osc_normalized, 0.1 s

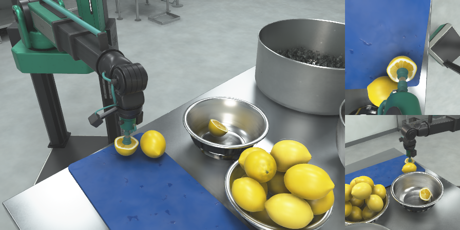R 639 414 54, 2 -12 -99, -60 -80 9, 0. Camera 1295 557 618, -81 -3 -58, -3 100 0

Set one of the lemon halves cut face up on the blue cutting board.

[-0.006, 0.009, -0.013, 0.000, 0.000, 0.000, 1.00]
